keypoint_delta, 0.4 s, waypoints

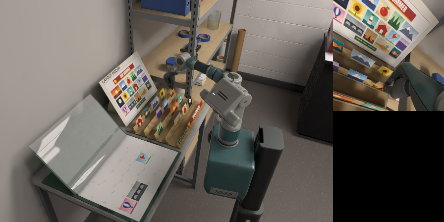R 56 982 1485, 17 98 -7, -83 18 52, 0, tips 15 39 125, 17 50 125, 7 43 69, -10 40 62, -21 39 56. Base. Camera 1084, 2 62 78, 100 -3 0

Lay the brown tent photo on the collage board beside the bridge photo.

R473476424520493492520497491t501508498i501496499m500501498r500501498l500501498 B500500500
